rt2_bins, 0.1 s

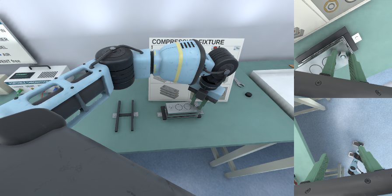R 343 -374 171, 1 0 -100, -87 -49 -1, 68. L 555 -44 73, 0 0 -100, -28 -96 0, 27. Base. Head 25 50. Camera 189 32 472, 59 27 -76, 42 -91 0

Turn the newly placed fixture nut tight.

0 128 128 128 128 128 128 98 128 128 128 128 128 172 192 128 128 128 128 128
